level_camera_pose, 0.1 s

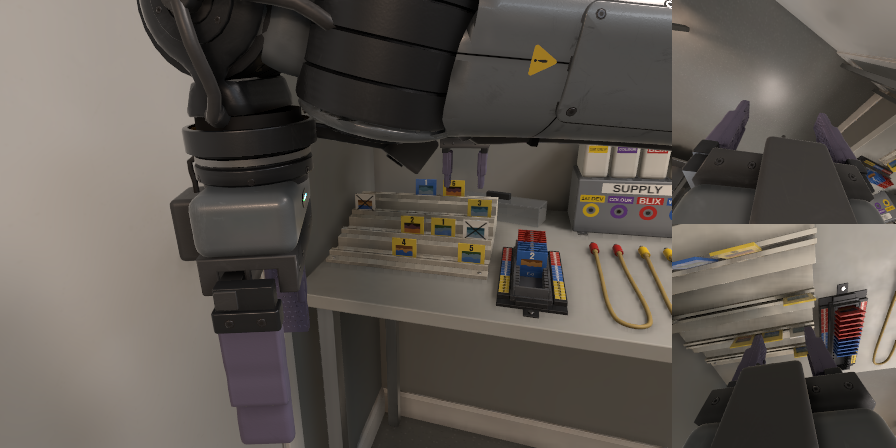R 253 245 902, 0 100 0, 93 0 -38, 57. L -48 176 240, 0 100 0, 2 0 100, 94. Base. Camera 397, -2 34 94, 100 6 0
R563561476500600500593500462057 L488544310500600500502500600094 B500500500

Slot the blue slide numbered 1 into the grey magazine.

R558560487500600500593500462057
